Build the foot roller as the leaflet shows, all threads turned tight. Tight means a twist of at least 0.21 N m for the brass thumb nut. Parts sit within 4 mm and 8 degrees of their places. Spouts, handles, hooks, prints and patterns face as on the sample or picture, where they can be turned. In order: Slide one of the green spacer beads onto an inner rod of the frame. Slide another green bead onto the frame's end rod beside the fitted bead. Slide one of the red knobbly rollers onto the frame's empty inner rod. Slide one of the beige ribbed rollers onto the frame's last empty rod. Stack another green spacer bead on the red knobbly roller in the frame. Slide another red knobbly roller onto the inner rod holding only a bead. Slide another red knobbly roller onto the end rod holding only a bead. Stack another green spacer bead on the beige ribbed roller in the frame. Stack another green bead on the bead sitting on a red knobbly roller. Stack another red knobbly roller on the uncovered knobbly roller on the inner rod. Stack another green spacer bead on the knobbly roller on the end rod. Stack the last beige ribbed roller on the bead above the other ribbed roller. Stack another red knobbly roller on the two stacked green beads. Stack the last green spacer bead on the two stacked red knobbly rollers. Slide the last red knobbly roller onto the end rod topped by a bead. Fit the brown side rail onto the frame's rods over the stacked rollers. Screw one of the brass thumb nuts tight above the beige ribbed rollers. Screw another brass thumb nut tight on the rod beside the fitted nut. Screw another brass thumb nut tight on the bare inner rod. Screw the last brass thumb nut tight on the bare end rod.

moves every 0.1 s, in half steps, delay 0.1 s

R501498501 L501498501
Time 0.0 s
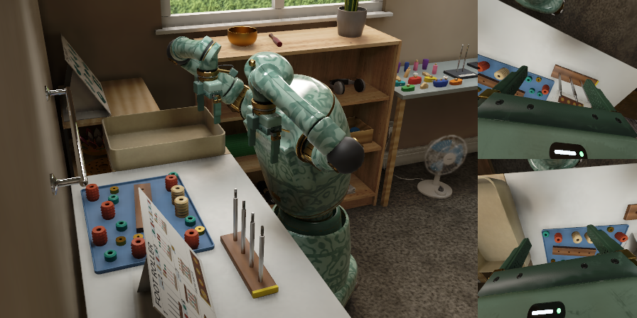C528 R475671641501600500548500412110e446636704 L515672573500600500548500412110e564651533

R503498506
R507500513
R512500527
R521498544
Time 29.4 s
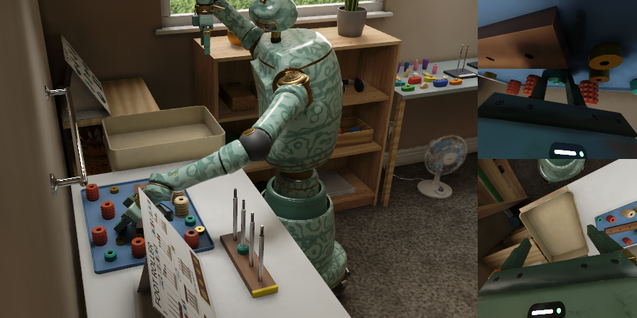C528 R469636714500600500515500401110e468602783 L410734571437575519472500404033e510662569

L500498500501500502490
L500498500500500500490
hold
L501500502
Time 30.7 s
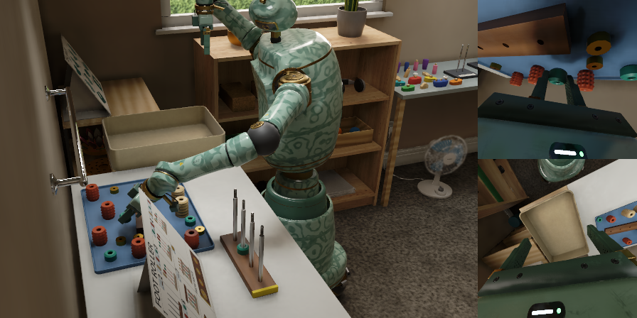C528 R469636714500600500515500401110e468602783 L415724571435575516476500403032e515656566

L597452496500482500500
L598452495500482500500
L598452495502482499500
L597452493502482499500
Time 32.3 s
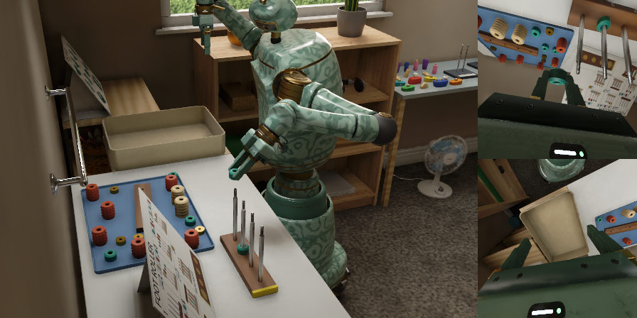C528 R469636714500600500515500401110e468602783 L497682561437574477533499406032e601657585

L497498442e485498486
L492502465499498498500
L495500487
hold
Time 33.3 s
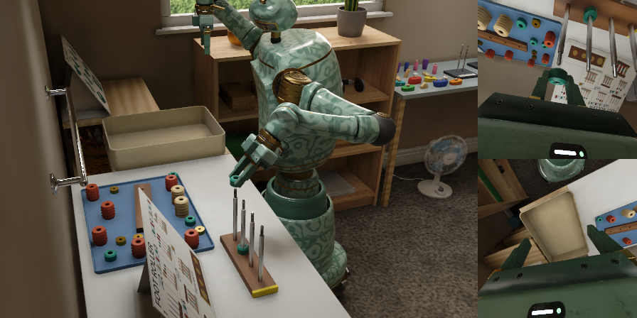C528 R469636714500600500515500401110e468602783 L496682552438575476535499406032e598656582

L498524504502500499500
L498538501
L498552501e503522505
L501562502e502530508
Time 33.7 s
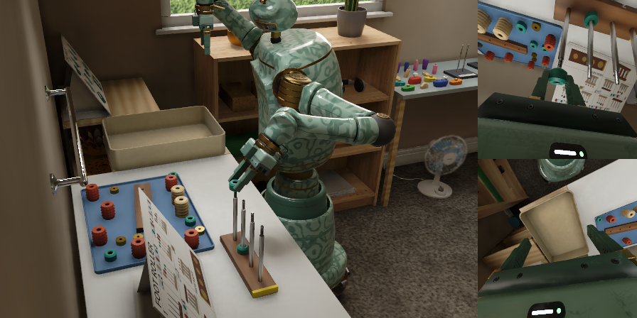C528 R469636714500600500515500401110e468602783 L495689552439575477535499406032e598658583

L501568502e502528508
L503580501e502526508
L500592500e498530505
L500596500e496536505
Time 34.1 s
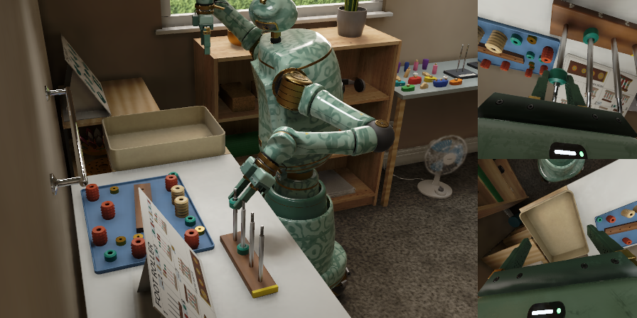C528 R469636714500600500515500401110e468602783 L495703552438575477535499406032e599663584

Re500500500 L500592500e494534506
L500578500e491512496
L501560502e493500492
L504542502
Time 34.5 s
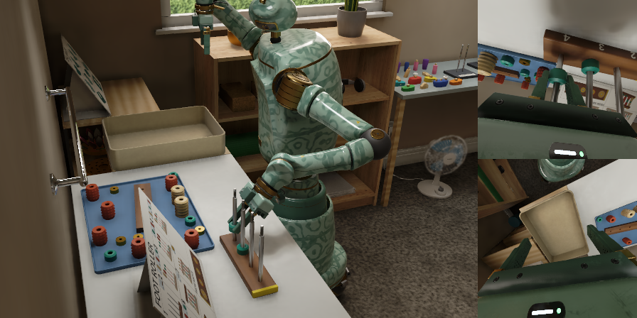C528 R469636714500600500515500401110e469602783 L495723552438575477535499406032e597669584

L501524502
L501508502
hold
hold
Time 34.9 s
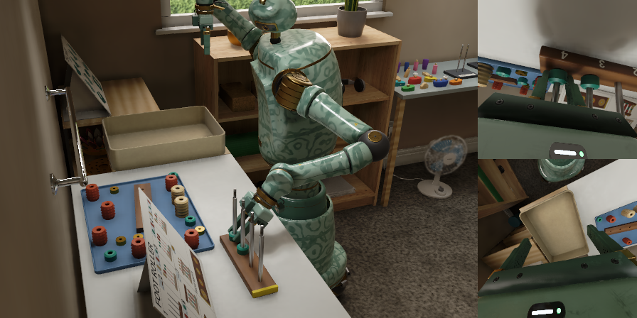C528 R469636714500600500515500401110e469603783 L495729553438575477535499406032e596670584

hold
L503500501500500500510
L503500501500500500508
L500498500
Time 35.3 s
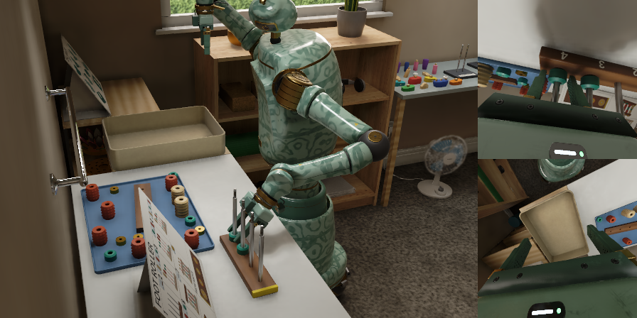C528 R469636714500600500515500401110e468603783 L495729553438575477535499406042e597670584

hold
hold
hold
L505488502
L511476503
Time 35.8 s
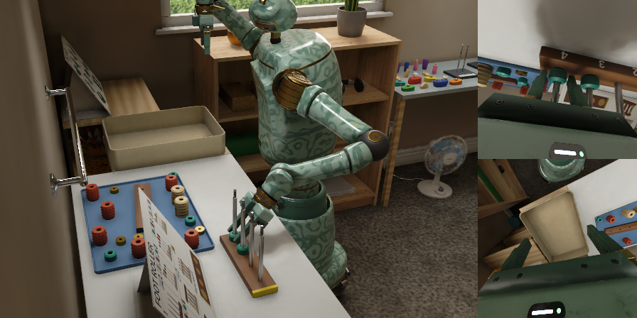C528 R469636714500600500515500401110e468603783 L495729553438575477535499406040e597669584

L517456506e519478510
Re502496503 L523436508e526468517
L531418510e531454522
L534408511e534448527
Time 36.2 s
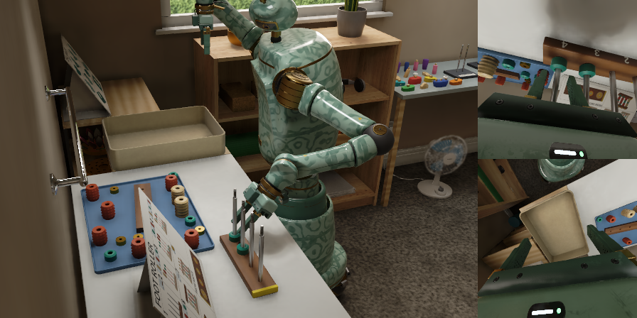C528 R469636714500600500515500401110e469602783 L500718554438575477535499406040e602662588

L529400511e529450527
L523398508501502502504e525454525
L505400502506504506500e509460508
L480408493508506509509e489470485
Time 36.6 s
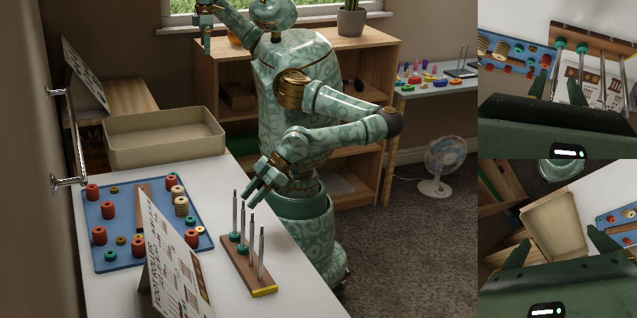C528 R469636714500600500515500401110e469602783 L505699556438575477534499406042e607654592

L444440481511508512500e462488453
L414478473512510514504e441506432
L397502476511508515500e426514427
L395510486509506511503e423510433
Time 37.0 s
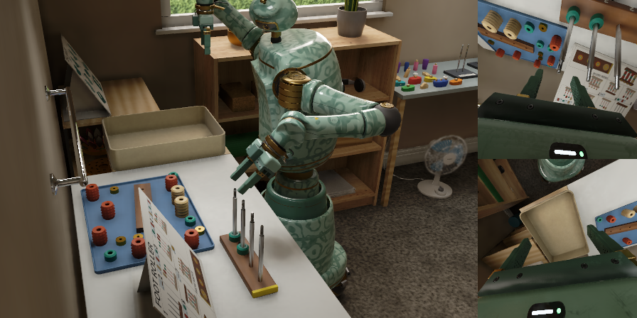C528 R469636714500600500515500401110e469602783 L494686552432572486529509405055e600650583

L396510499505504509500e420502440
L396510511503502505500e414498445
L398504523e411494452
L400502531497498499500
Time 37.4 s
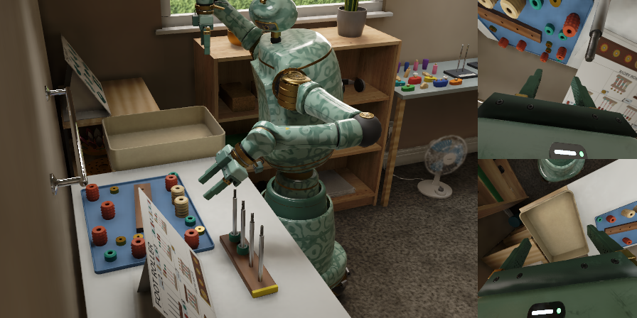C528 R469636714500600500515500401110e469602783 L469689552427568493524516404058e578651567

L403500539496496498500
L406498544495496496500
L407496546494496497500
L408496548494496497500
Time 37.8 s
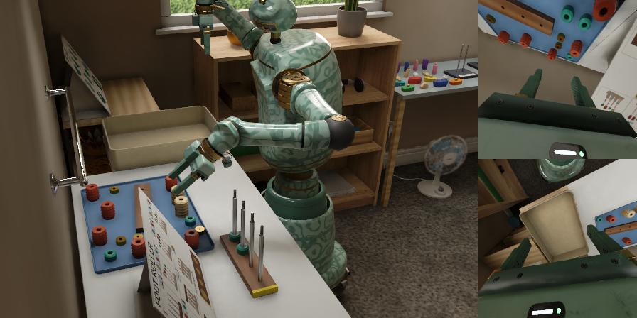C528 R469636714500600500515500401110e469602783 L451689559429570490526513404058e562650562

L408494548494496494500
L408494548494496494500e385492501
L408498548494496497500
L409498547494496497500
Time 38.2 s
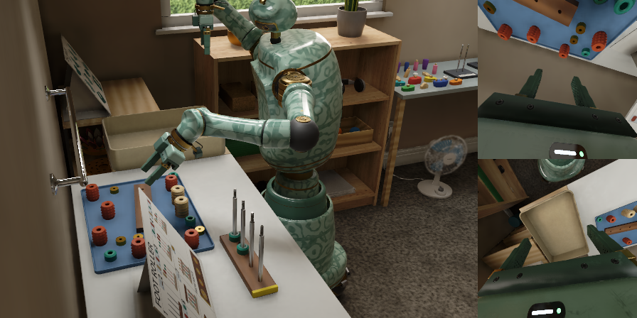C528 R469636714500600500515500401110e469602783 L427688570432572484530507405058e531648561

L412510548494496494500
L413522545495496496500
L418542542495496496500
L429560538495496496500
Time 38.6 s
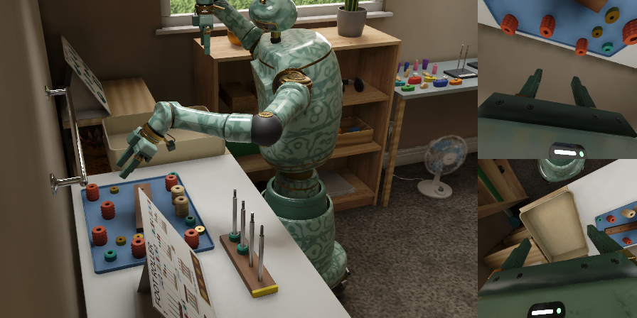C528 R469636714500600500515500401110e469602783 L410691579435574480533503406058e514648566

L445576529496498498500e435524539
L461588520497500499500e454530533
L479586512497500499500e470534524
L491578505e484534516
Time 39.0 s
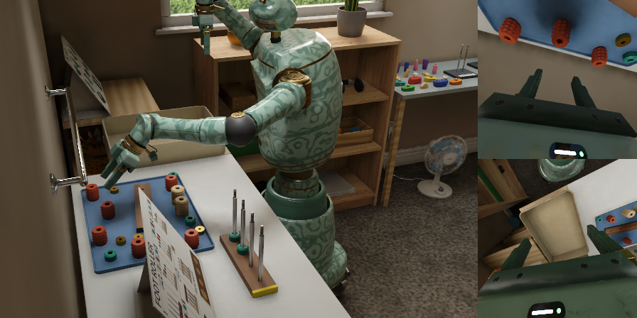C528 R469636714500600500515500401110e469602783 L397709586438575477535500406058e497656576

L498556501e492524509
L500532500
L502514499
L502504499
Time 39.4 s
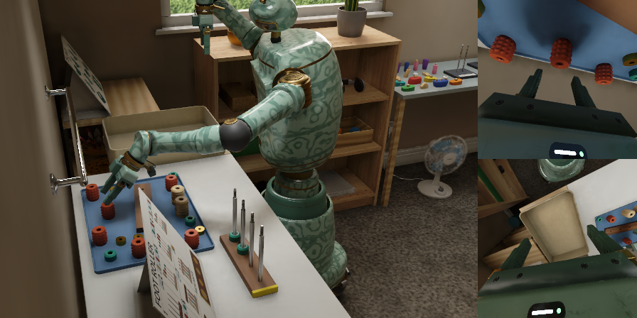C528 R469636714500600500515500401110e469602783 L396719587438575476535499406058e496659577

hold
hold
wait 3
L500504500
L501514502500498500500
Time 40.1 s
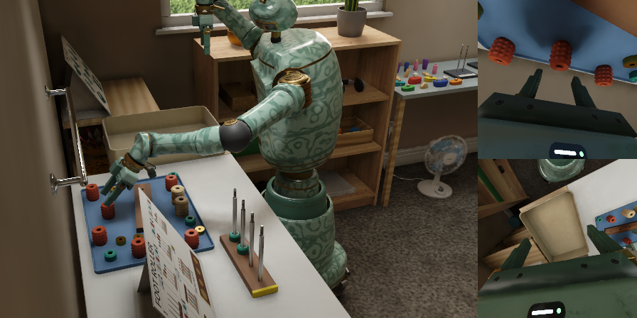C528 R469636714500600500515500401110e469602783 L396720587438575476535499406058e496659577

L503526501
L503534501
L501534502
L500526500
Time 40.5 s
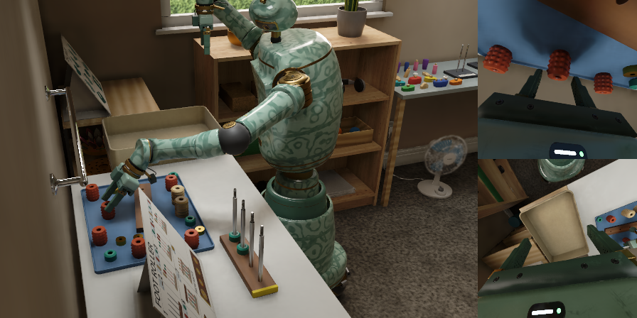C528 R469636714500600500515500401110e469602783 L396727587438575476535499406058e495663579

L501516502
L502508499
L502504499
hold
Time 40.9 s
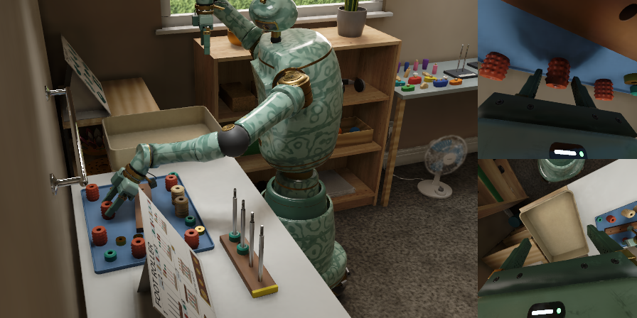C528 R469636714500600500515500401110e469602783 L396730587438575476535499406058e495664579

hold
L501500502500500500460
L501500502500500500460
L502498499500500500460
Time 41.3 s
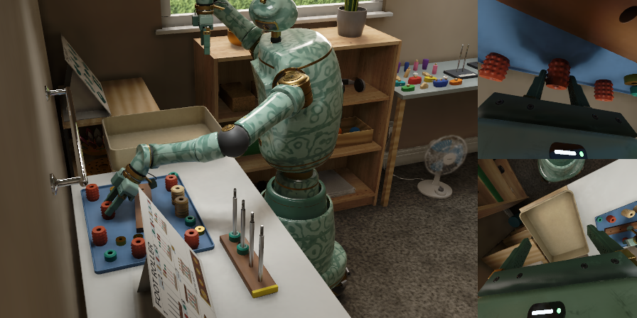C528 R469636714500600500515500401110e469602783 L396730587438575476535499406042e495664579

L502498499500500500490
L500498500500500500490
L500498500500500500490
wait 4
L501488502
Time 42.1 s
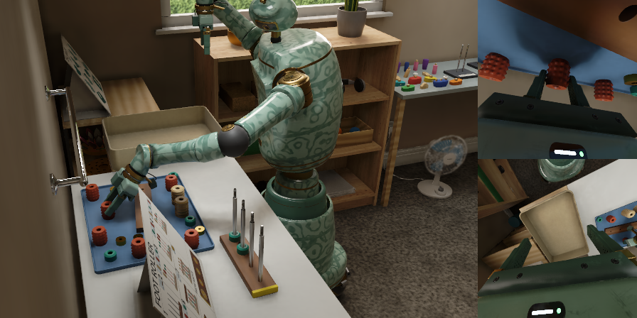C528 R469636714500600500515500401110e469602783 L396730587438575476535499406042e495664579

L504476500
L514456492
L527440482
L546434467
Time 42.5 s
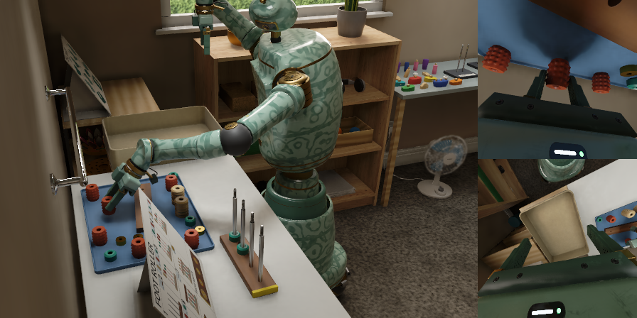C528 R469636714500600500515500401110e469602783 L399721585438575476535499406042e498660575

L563438453e569462452
L572440448
L572440448
L572440448500500500500
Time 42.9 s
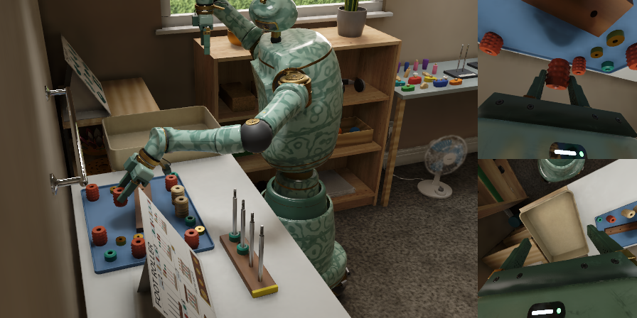C528 R469636714500600500515500401110e469602783 L411709576438575476535499406042e510655568

L573440447
L573440447
L572440448
L572438448
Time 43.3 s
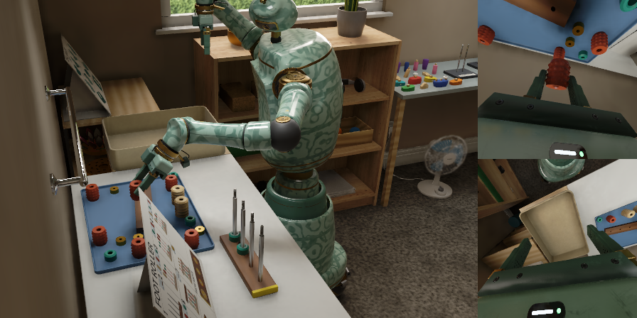C528 R469636714500600500515500401110e469602783 L427697565438574476535499406042e528650561

L572438445
L572440445
L573442447
L574442449
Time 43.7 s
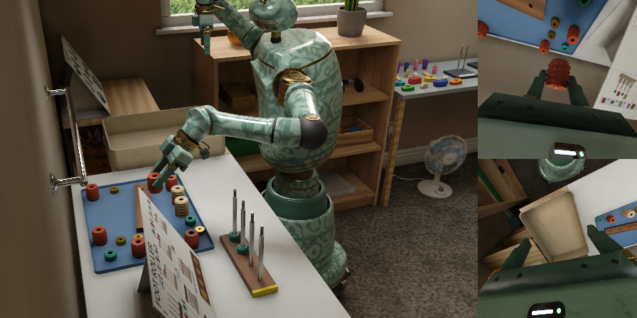C528 R469636714500600500515500401110e469602783 L444682552438575476535499406042e550648560

L576446448
L583460448e570512511
L591476450
L596490455
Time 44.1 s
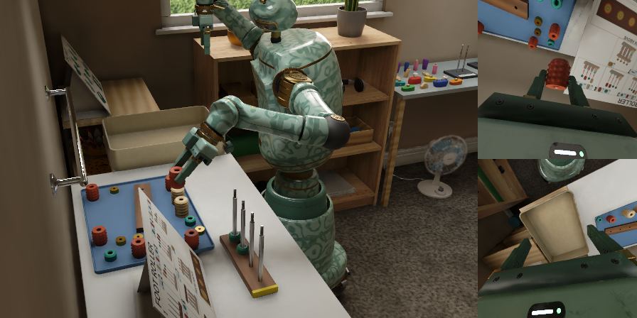C528 R469636714500600500515500401110e469602783 L462673541438575476535499406042e566650563

L598500458
L597508461e573522532
L597510461e565526534
L599514460e563524538
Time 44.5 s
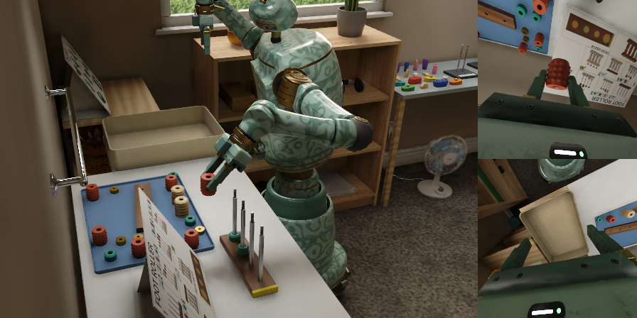C528 R469636714500600500515500401110e469602783 L483674532438575476535499406042e582655570

L597514461e556520537
L587510467e548520535
L574508472
L553506479
